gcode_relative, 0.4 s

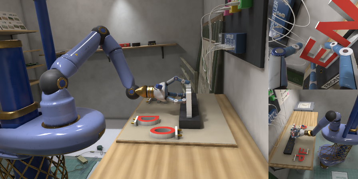R 568 238 121, 100 7 -2, -2 0 -100, 73, tips 0 -42 146, 38 22 147, -41 23 147. Base. Camera 645 -701 379, -32 92 -24, 95 31 -9

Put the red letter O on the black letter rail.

G91 G1 X0.0 Y0.0 Z0.0 A0.0 B0.0 C0.0 S80.7
M100 (thumb) 0.0 7.3 1.1
M100 (index) -4.2 -3.2 0.0
M100 (middle) 5.3 -2.2 0.1
